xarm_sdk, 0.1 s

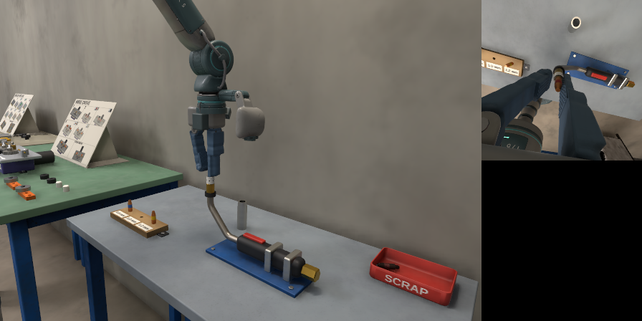R 581 -96 184, 1 -1 -100, 7 -100 1, 18. Camera 130 -625 369, 70 68 -22, 70 -71 2
arm.set_servo_cartesian([581.2, -95.6, 183.7, 179.3, -0.3, 3.9])
arm.set_gripper_position(170)

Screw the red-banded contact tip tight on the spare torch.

arm.set_servo_cartesian([580.5, -95.5, 183.6, 179.5, -0.2, 3.9])
arm.set_gripper_position(437)
